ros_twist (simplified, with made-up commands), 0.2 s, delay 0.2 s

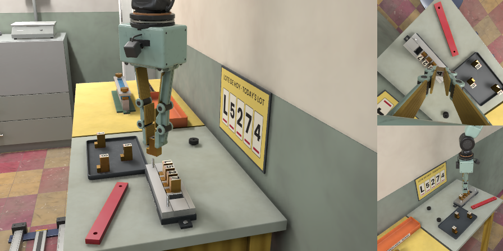R 467 -464 131, 2 0 -100, 77 64 2, 21. Camera -301 -327 443, 90 -25 -35, -27 -96 0

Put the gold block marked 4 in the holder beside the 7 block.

twist: {linear: {x: -0.157, y: -0.043, z: -0.004}, angular: {x: -0.01, y: 0.00, z: 1.32}}
gripper: {position: 0.016}
